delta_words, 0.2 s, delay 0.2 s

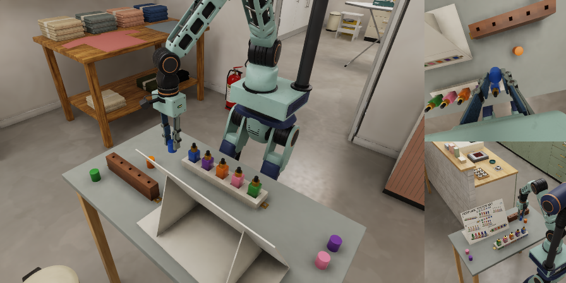R -127 553 773, 0 100 -1, -77 0 64, 31. Base. Camera 701, 1 58 81, 100 -2 0

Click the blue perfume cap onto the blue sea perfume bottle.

R right 65 up 1 away 47 tipaway 0 close 12
